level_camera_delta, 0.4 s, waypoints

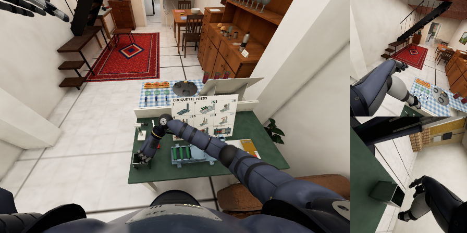R -165 602 228, -64 77 6, -8 1 -100, 54, tips 15 0 124, 15 94 126, 7 43 74, -10 40 66, -21 39 59. L -285 55 365, 46 65 61, 72 13 -68, 96, tips 15 12 123, 21 -106 124, 4 -106 125, -13 -107 122, -28 -104 102. Base. Head -1 52. Camera 1526, 0 78 62, 100 0 0

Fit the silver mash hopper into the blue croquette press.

R478509495499482501500t500500500i500500500m500500500r500500500l500500500 L500500500500500500500 B500500500
